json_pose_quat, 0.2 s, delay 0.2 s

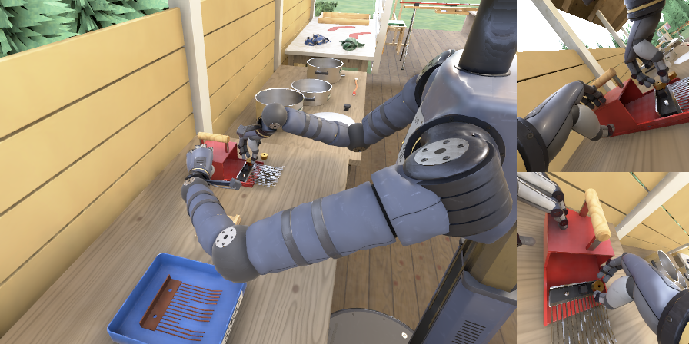R 571 -187 48, 2 -1 -100, 87 -48 3, 26, tips 14 26 124, 24 68 125, 6 67 125, -10 43 56, -22 42 50. L 656 -69 67, 35 -63 -69, -32 61 -72, 48, tips 15 -15 124, 20 -78 125, 3 -79 125, -13 -79 122, -28 -81 110. Base. Camera 157 630 628, 35 -74 -57, -91 -42 0
{"right": {"position": [0.571, -0.187, 0.048], "rotation": [0.011, 0.862, 0.508, 0.007], "gripper": 0.026, "thumb": [0.014, 0.026, 0.124], "index": [0.024, 0.068, 0.125], "middle": [0.006, 0.067, 0.125], "ring": [-0.010, 0.043, 0.056], "little": [-0.022, 0.042, 0.050]}, "left": {"position": [0.656, -0.069, 0.067], "rotation": [0.101, -0.225, 0.892, -0.379], "gripper": 0.048, "thumb": [0.015, -0.015, 0.124], "index": [0.020, -0.078, 0.125], "middle": [0.003, -0.079, 0.125], "ring": [-0.013, -0.079, 0.122], "little": [-0.028, -0.081, 0.110]}, "base": [0.000, 0.000, 0.000]}

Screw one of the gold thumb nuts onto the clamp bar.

{"right": {"position": [0.572, -0.187, 0.047], "rotation": [0.004, 0.566, 0.825, 0.010], "gripper": 0.033, "thumb": [0.015, 0.022, 0.124], "index": [0.024, 0.070, 0.125], "middle": [0.006, 0.070, 0.125], "ring": [-0.010, 0.041, 0.062], "little": [-0.021, 0.039, 0.057]}, "left": {"position": [0.657, -0.069, 0.051], "rotation": [0.093, -0.230, 0.898, -0.363], "gripper": 0.033, "index": [0.021, -0.076, 0.125], "middle": [0.004, -0.059, 0.121]}}
